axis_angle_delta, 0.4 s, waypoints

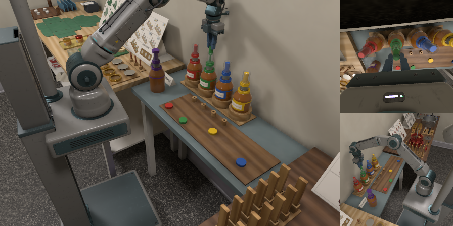R 680 110 278, 1 0 -100, 13 -99 0, 20. Base. Camera -25 -903 816, 34 72 -61, 90 -44 -2

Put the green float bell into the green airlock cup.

position: 0.0 0.0 -2.0; gripper: 0.0
base: 0.0 0.0 0.0
